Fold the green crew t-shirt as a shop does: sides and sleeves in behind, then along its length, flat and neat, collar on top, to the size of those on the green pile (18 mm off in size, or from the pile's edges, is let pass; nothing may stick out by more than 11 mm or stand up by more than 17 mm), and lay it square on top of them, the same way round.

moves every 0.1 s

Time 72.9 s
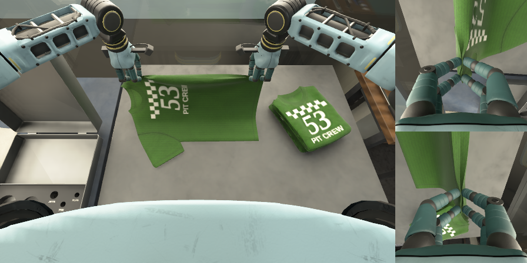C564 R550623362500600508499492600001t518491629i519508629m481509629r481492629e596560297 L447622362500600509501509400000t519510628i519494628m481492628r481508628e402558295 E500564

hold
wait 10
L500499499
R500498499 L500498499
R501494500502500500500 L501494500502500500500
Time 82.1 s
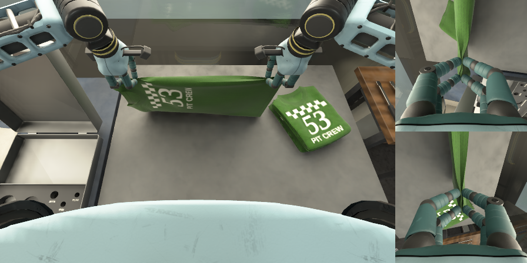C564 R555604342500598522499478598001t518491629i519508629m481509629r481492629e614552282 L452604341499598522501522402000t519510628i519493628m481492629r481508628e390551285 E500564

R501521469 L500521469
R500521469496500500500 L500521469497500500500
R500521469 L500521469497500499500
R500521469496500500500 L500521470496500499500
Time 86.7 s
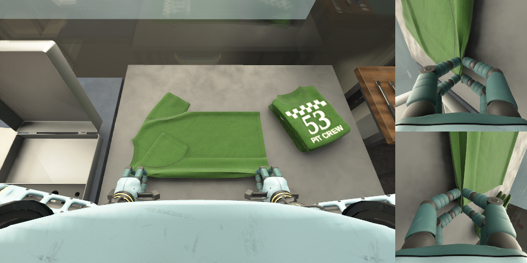C564 R555658287500575566500434575000t518492628i519509629m481510630r481493629e620576255 L452658286500575566500566425000t519509628i519493628m481492629r481507628e385581262 E500564

R500504495506500500500 L500504496505500500500
R500503496505500500500 L500503497506500500500
R499502498504500500500
L500501498
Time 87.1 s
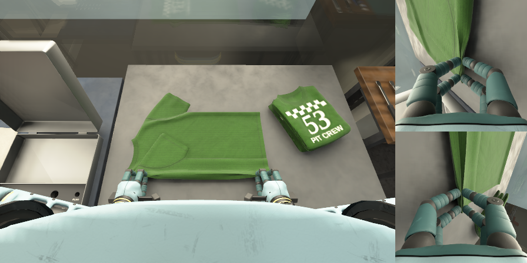C564 R555658286500571570499430571000t518492628i519509629m481510630r481493629e619578255 L452659286500571570500570429000t519509628i519493628m481492629r481507628e386583261 E500564

R500500499
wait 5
L499500500
hold
hold
hold
R500499499t500523486i500464473m500463472r500534474 L500499499t500477486i500534474m500535473r500467475
R499498499500500501500t500521488i500468477m500467476r500530478 L500498499501499500500t500480489i500531478m500532477r500470479
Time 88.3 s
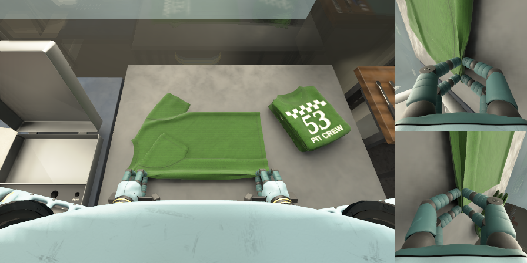C564 R555658286500571571499429571000t518492628i519509629m481510630r481493629e619578255 L452659286500571571500571429000t519509628i519493628m481492629r481507628e386583261 E500564

Rt500515493i500475485m500474484r500523486 Lt500485493i500523486m500524485r500478487
R499497499t500501499i500494497m500493496r500504497 L501497498t500499500i500505498m500506497r500496498
R500497499t500491502i500508501m500507501r500490502 L501497498t500508503i500491502m500492502r500510503
R500497498t500488503i500511502m500510502r500487503 L500496497t500511503i500486503m500487502r500514503
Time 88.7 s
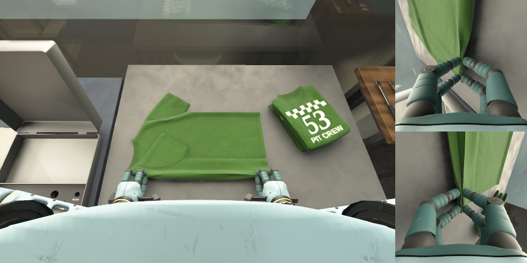C564 R555658286499571571500429571004t518489629i519509629m481510629r481491629e619578255 L452658285499570571501571430003t519511629i519492629m481491629r481509629e387583261 E500564

R500497497t500487503i500515503m500514502r500484503 L500496497t500513502i500484502m500485502r500516503
R500497496t500493501i500509501m500509501r500491501 L500496497t500506500i500491501m500491501r500509501
R500496496t500495500i500507500m500506500r500494500 L500496497t500505500i500494500m500494500r500506500
R500496496i500503500 L500496496m500497500
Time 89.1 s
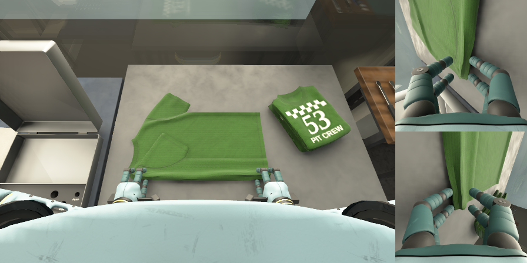C564 R555657285499571570500430571029t518477631i519522631m481523631r481477631e620578254 L452657285500570571501571430029t519523631i519478631m481477631r481523631e386583260 E500564

R500496496 L499496496499500501500t500502500
R500496495499500500500 L500496495
R500495494 L500496494498500500500
R500495494498500500500 L500495493498500500500
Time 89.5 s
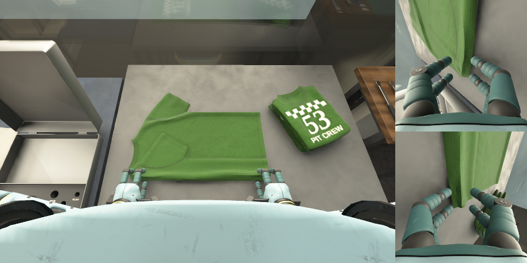C564 R555656284499571570500430571032t518475631i519524631m481524631r481476631e620577254 L452656283499571570500570429033t519524631i519476631m481476631r481524631e386583260 E500564

R500495493498500500500 L500495492498500500500
R500495492498500500500 L500495492498500500500
hold
hold
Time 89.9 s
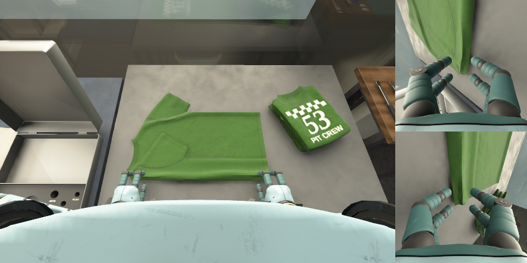C564 R555654282499573568500432573032t518475631i519524631m481524631r481476631e621576253 L452654281499573568500568427033t519525631i519476631m481476631r481524631e385582259 E500564

hold
hold
R500497502498500499500 L500497502498500500500
R499494505495500499500 L501494505495500500500
R499492508493500499500e503490506 L502492508494500500500
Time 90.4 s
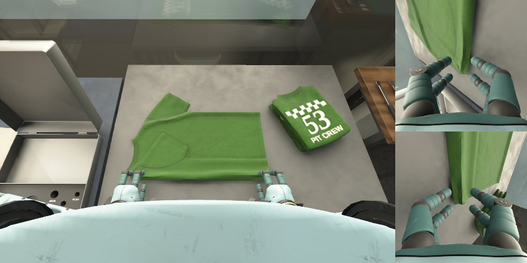C564 R555653282500574567500433574032t518475631i519524631m481524631r481476631e621575253 L452653282499574567501567426033t519525631i519476631m481476631r481524631e384581259 E500564

R499492509493500500500 L503492509493500500500
R499494510493500500500 L503494509493500500500
R499496510493500500500 L503495509492501499500
R500497510492500499500 L503497510492501499500
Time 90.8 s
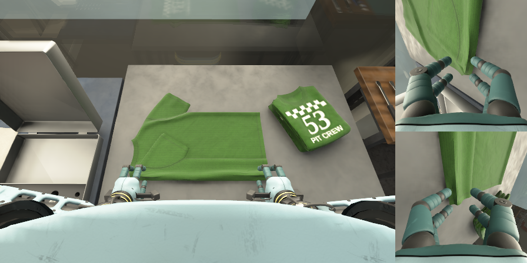C564 R555652285500580561500439580032t518475631i519524631m481524631r481476631e622572254 L453652285499580561500561420033t519525631i519476631m481476631r481524631e384579260 E500564

R500498511490500500500 L503498511490500500500
R499499512489500500500 L503499512489500500500
R499499512489500500500 L503499512489500500500
R500500511489500500500 L503500511489500500500e501492513
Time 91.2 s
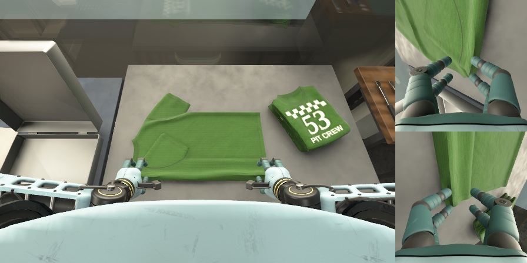C564 R555651289500586551499449586032t518475631i519524631m481524631r481476631e623570256 L454651288500586551500551414033t519525631i519476631m481476631r481524631e383576263 E500564

R500499510489500500500 L502500510490500500500
R500501507 L502501507492500500500
R499502504 L501502505
R499505502 L500504503
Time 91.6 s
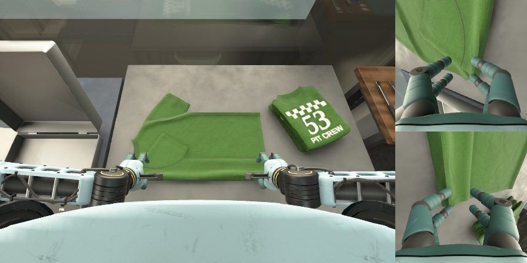C564 R555652291500591542499458591032t518475631i519524631m481524631r481476631e623568258 L455652291500591542500542409033t519525631i519476631m481476631r481524631e384574266 E500564

R500507502 L500507502
R500508502 L500508501
R500508502 L500509501
R500507501 L500507501
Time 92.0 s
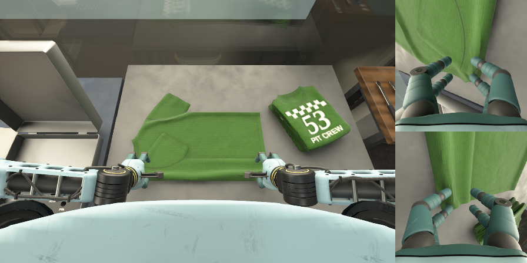C564 R555654292500591542499458591032t518475631i519524631m481524631r481476631e622570259 L455654292500591542500542409033t519525631i519476631m481476631r481524631e384575267 E500564

R500505502 L500505502
R500503502 L500503503
R500501504 L500501504
R500500506 L500500505
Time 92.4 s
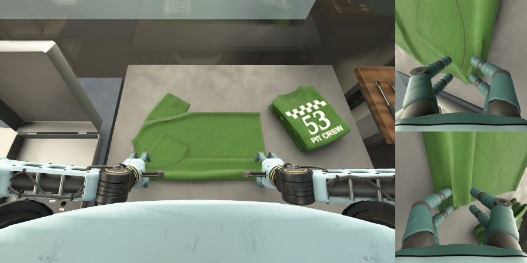C564 R555656293500591542499458591032t518475631i519524631m481524631r481476631e621570260 L455656293499591542500542409033t519525631i519476631m481476631r481524631e385576267 E500564

R500500507 L500500507
R500500508 L500500508
R500500509 L500500510
R500500510 L499500510
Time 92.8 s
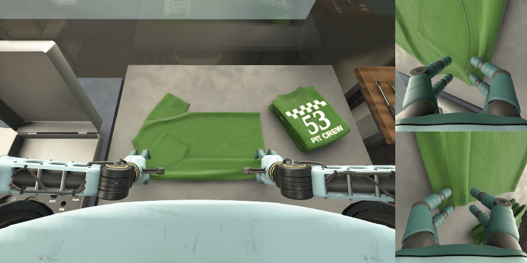C564 R555656296500591542499458591032t518475631i519524631m481524631r481476631e621570261 L455656296500591542500542409033t519525631i519476631m481476631r481524631e385575268 E500564

R500499511 L499500511
R500499511 L500499511
R500499511 L500499511
R500500511 L500499511
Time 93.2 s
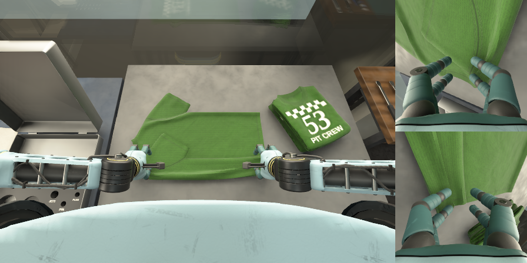C564 R555656300500591542499458591032t518475631i519524631m481524631r481476631e621570262 L455656299500591542500542409033t519525631i519476631m481476631r481524631e385575269 E500564

R499500511 L500499511
R499498512498500500500 L500498511498500500500
R500496512495500500500 L500496512496500500500
R500493512494500500500 L499493512494500500500
